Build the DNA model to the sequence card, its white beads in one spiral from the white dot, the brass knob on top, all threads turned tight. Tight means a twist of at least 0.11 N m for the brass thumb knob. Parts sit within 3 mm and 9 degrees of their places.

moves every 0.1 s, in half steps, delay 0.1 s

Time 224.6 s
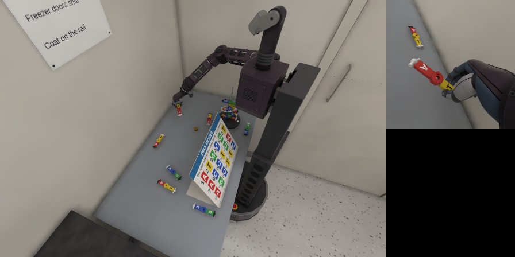C549 R466716492500600501402500479014t513526604i520553605m505553605r492534548l482535543e541635515

R520428495499460499500
R520426492500460500500r500501499
R519426493500460500500
R519426493500460500500
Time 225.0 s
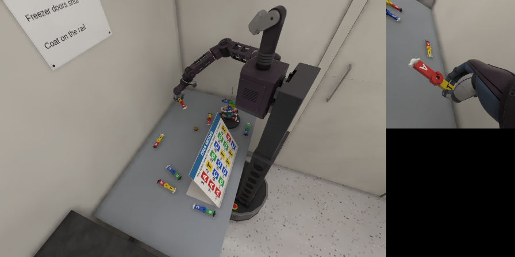C549 R469701491500600501411500454014t513526604i520553605m505553605r492535548l482535543e547628520

R519426493499458499500
R520428495499460499500
R518426496499460499500
R518428496500460500500e503474503
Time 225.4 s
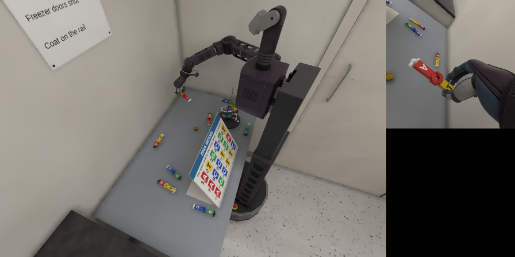C549 R473687491500600501427500431014t513526604i520553605m505553605r492535547l482535542e551626523

R519426493500460500500
R519426493500460500500
R519430493499462499500
R517430495499462499500e490468493
